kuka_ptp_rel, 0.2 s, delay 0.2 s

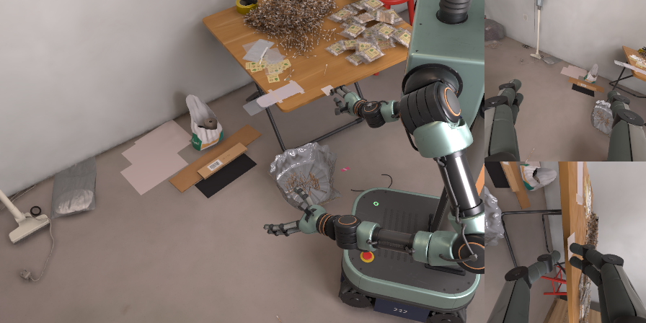R joints -31 -6 95 -94 -41 107, 355 -362 549, 66 -66 -34, 24 -25 94, 13, tips 0 -16 145, 12 15 146, -12 14 146. L joints -40 29 114 91 -13 29, 399 253 637, 84 -39 -37, -34 -92 18, 126, tips 0 75 145, 12 -74 147, -12 -74 147. Torso joints 534. Camera 146 1086 1853, 27 -61 -75, -95 -29 -10

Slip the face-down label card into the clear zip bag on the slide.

R: PTP_REL {A1 1.20, A2 1.41, A3 -0.57, A4 2.11, A5 -0.18, A6 -0.95}
R: GRIP(14.1)
